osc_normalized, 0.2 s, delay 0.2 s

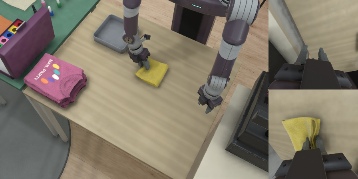R 337 -70 20, -1 39 -92, 3 -92 -39, 23. L 462 293 146, 0 0 -100, -50 -87 0, 41. Base. Camera 1090 299 1300, -42 -24 -88, -50 87 0

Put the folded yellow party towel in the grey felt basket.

[0.000, 0.009, 0.009, 0.008, -0.004, 0.002, 0.80, 0.000, 0.000, 0.000, 0.000, 0.000, 0.000, 0.14, 0.000, 0.000, 0.000]
